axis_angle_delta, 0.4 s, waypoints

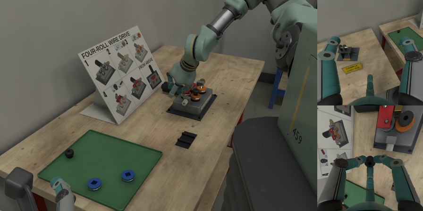R 305 -596 124, 29 -41 -86, -57 65 -50, 20, tips 0 -18 145, 15 9 145, -16 9 145. L 503 145 305, 69 -54 -47, -42 -84 35, 142, tips 0 82 147, 71 -41 147, -71 -41 147. Base. Camera 319 345 624, 4 -86 -51, -100 -5 0

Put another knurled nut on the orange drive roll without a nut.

right position: -9.0 -10.8 0.3; rotation: 0.74 0.67 0.06 23.0; gripper: 0.5; thumb: 0.0 2.3 -1.3; index: -2.8 -1.7 -2.1; middle: 2.8 -1.5 -1.9
left position: 0.1 0.0 0.0
base: 0.0 0.0 0.0
